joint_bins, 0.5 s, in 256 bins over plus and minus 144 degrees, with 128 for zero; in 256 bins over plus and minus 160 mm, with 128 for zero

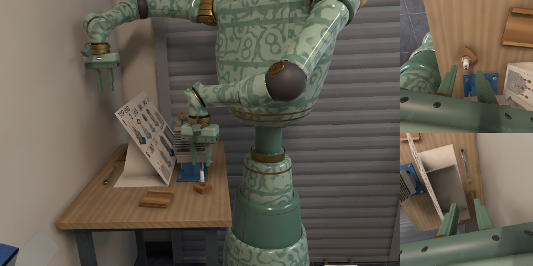R joints 112 68 -124 102 -111 87 138, 419 -403 321, 0 0 -100, 74 -68 0, 30. L joints 53 5 -97 89 80 -96 -31, 294 -40 103, 0 0 -100, 50 -87 0, 34. Torso joints 496. Base. Camera 873 638 485, -62 -72 -31, -75 66 -4

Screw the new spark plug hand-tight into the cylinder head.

128 128 128 128 128 128 128 69 126 128 128 125 125 131 126 80 128 128 128 128
